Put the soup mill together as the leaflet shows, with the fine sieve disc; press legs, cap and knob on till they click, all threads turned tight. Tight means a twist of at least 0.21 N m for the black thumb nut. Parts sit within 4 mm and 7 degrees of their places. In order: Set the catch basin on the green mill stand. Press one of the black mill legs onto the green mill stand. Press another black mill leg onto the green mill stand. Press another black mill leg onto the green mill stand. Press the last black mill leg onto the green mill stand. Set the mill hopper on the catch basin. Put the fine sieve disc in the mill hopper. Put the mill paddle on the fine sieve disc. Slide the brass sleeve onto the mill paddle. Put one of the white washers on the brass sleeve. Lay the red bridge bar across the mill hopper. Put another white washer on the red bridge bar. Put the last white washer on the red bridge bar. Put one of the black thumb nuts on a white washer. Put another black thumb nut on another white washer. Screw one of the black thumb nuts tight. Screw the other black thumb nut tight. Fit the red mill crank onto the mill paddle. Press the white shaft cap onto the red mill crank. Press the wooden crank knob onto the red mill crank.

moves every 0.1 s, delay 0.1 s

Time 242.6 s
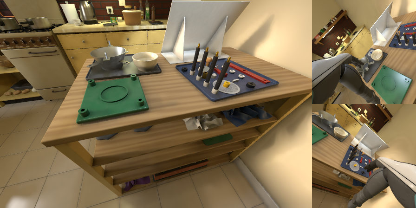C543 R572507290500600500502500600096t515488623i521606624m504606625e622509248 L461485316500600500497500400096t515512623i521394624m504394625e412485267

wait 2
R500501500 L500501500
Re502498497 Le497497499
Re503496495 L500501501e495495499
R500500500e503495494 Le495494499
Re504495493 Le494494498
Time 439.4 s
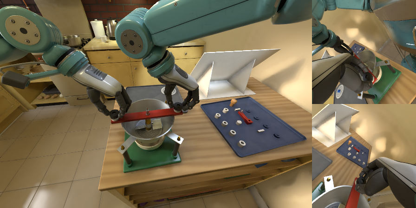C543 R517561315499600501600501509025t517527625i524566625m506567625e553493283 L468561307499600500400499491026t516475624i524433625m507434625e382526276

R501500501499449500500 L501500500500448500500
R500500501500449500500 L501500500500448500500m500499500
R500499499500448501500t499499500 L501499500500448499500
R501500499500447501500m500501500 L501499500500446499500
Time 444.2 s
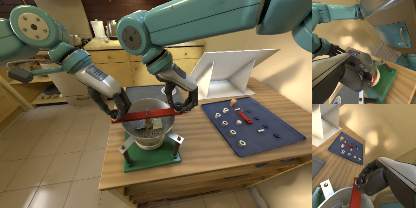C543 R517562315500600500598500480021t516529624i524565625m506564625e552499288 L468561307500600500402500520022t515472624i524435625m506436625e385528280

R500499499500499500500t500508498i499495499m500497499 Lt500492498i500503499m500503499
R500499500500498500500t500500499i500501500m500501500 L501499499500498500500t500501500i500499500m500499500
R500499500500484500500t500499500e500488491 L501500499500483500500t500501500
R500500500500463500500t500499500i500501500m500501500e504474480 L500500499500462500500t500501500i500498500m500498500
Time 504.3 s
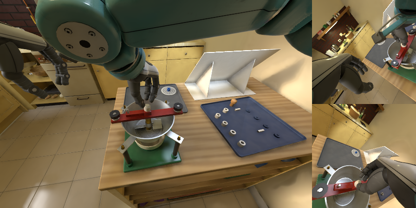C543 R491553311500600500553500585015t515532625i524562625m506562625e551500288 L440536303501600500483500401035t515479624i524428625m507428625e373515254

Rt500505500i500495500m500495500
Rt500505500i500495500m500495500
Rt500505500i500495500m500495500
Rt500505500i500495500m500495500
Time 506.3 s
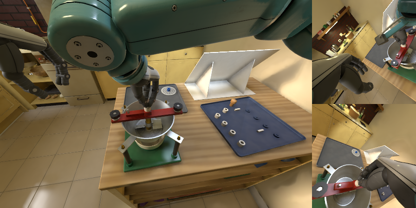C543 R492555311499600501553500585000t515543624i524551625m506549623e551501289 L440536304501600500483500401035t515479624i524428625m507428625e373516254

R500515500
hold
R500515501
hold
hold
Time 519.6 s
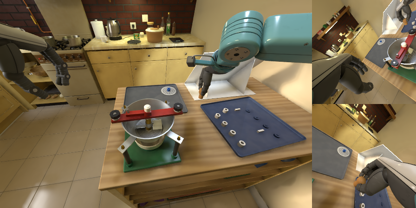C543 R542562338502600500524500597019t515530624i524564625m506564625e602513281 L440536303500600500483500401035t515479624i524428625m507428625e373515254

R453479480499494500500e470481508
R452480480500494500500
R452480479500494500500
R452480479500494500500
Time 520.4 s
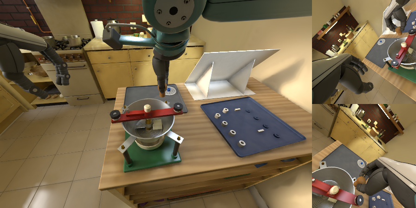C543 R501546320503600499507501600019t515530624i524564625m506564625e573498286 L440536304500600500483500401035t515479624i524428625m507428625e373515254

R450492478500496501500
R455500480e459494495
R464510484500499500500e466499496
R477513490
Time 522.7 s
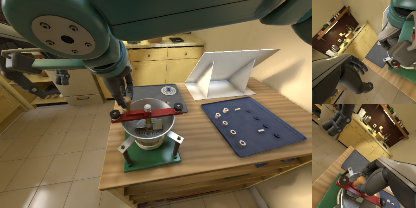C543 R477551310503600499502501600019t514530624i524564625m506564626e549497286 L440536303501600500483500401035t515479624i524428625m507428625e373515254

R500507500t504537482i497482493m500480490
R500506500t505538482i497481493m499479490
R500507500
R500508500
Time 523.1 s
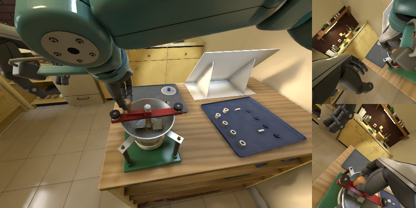C543 R477554309503600499502501600018t514531624i525563625m508564625e549498287 L440536303501600500483500401035t515479624i524428625m507428625e373515254

R501510499
R501512500e500508506
R501514500e501511508
R501516500e500512508
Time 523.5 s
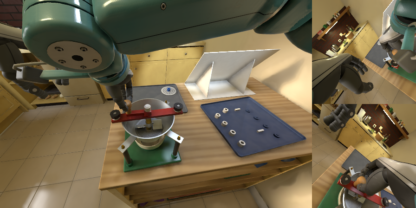C543 R477555310503600500502500600018t513531624i525562625m508564625e549499288 L440536304500600500483500401035t515479624i524428625m507428625e373516254

Re500511507
hold
R502516500
hold
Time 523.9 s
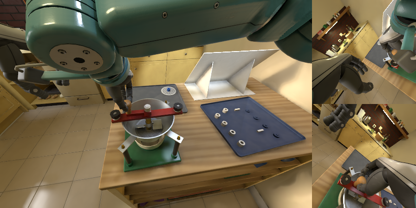C543 R477555310502600500502499600018t513530624i525562625m508564625e549501289 L440536304500600500483500401035t515479624i524428625m507428625e373516254

R502515500
R501510500
R501506500
R501502500
R501500500
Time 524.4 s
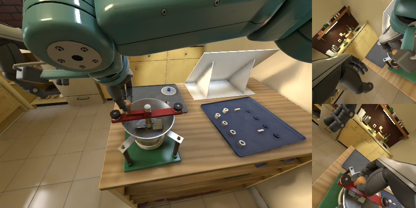C543 R477555310503600500502500600018t513530624i525562625m508564625e549501289 L440536304501600500483500401035t515479624i524428625m507428625e373516254

R501497500
R501494500
R500494500
hold
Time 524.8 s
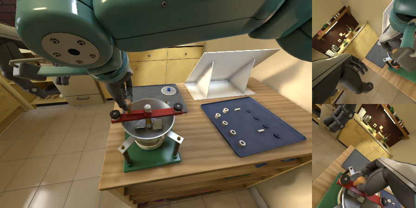C543 R478553309503600499502501600018t513530624i525562625m508564625e549501289 L440536303501600500483500401035t515479624i524428625m507428625e373515254

R499499500
hold
Rt507539481
R499498500
R499497500
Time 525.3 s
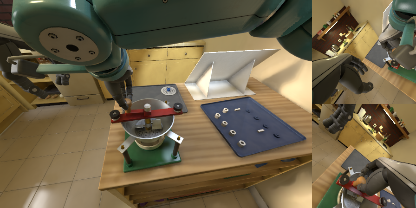C543 R478553309503600499502501600018t513531624i525562625m508564626e549500288 L440536303500600500483500401035t515479624i524428625m507428625e373515254

hold
hold
R501502499t507533486i496486495m497482492
R503506498t506526490i497489496m498485493
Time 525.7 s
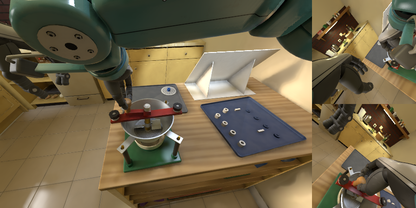C543 R477553309503600499502501600018t513531624i525562625m508565626e549500288 L440536303500600500483500401035t515479624i524428625m507428625e373515254

R504506498t505522492i498491497m499487494
R505503499t504519494i498492498m499489496
Rt503517495i498493498m499490496
Rt503516495
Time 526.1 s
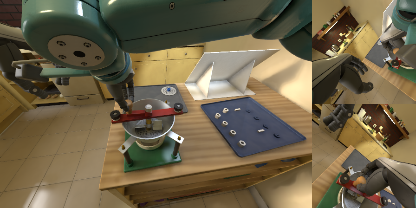C543 R479554309503600500502500600019t514530624i524563625m506564625e550501289 L440536303501600500483500401035t515479624i524428625m507428625e373515254

R500503500t502515496i499493498m500491497
R498503499t502514496i499494498
Rm499492497
R499501500t502513496
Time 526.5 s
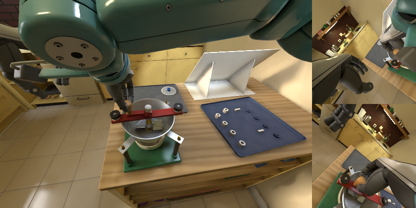C543 R478554309503600499502501600020t514529624i524563625m507564626e549501289 L440536303501600500483500401035t515479624i524428625m507428625e373516254

Ri499495499
hold
Rt501513497
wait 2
Rt501506499i499498500m500496499
Rt500500499i500501500m500499500
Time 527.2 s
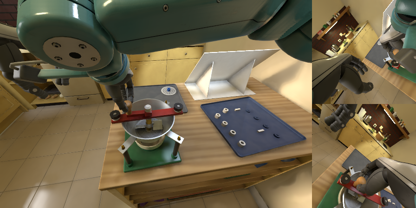C543 R478554309503600499502501600020t514529624i524563625m506564625e549501289 L440536303501600500483500401035t515479624i524428625m507428625e373515254

Rt500499500m500501500
Rt500499500i500502500m500502500
Rt500499500i500502500m500503500
Rt500498500i500503500m500503500
Rt501495500i500506500m500505500
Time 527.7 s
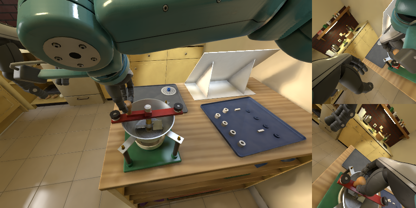C543 R478554309503600499502501600025t513527625i524566625m506567626e549501289 L440536303501600500483500401035t515479624i524428625m507428625e373515254

hold
hold
Rt501499500
hold
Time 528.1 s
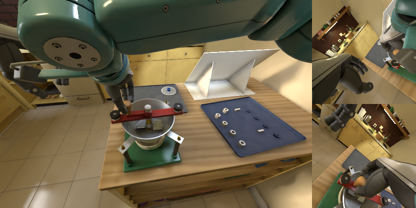C543 R478554309503600499502501600035t515522625i524571625m506571626e549501289 L440536303501600500483500401035t515479624i524428625m507428625e373515254

hold
R500495500
R500485500
R504473499e505486491
R511464498e512475483
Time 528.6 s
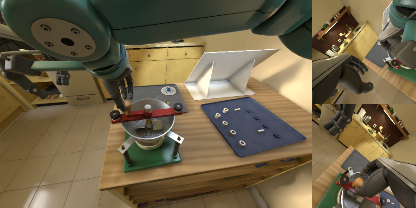C543 R478550309503600499502501600035t515522625i524571625m506571626e549500288 L440536303501600500483500401035t515479624i524428625m507428625e373515254

R516463497e516475482
R517468497
R513478498
R508487499
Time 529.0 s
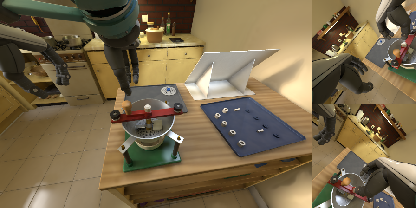C543 R484536308503600499502501600035t515522625i524571625m506571626e555491282 L440536304501600500483500401035t515479624i524428625m507428625e373516254

hold
R501498500
hold
hold
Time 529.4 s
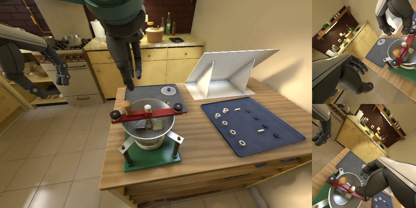C543 R486533308503600499502501600035t515522625i524572625m506571626e557490281 L440536304501600500483500401035t515479624i524428625m507428625e373516254

hold
hold
hold
hold
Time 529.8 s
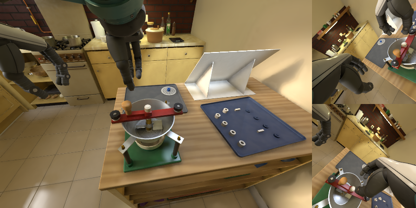C543 R486533308503600499502501600035t515522625i524572625m506571626e557490281 L440536304501600500483500401035t515479624i524428625m507428625e373516254

hold
hold
hold
hold
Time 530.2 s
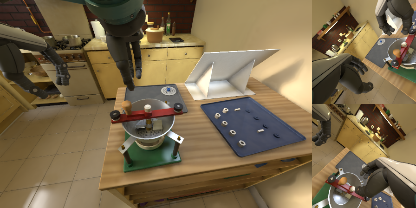C543 R486533308503600499502501600035t515522625i524572625m506571626e557490281 L440536304501600500483500401035t515479624i524428625m507428625e373516254

done
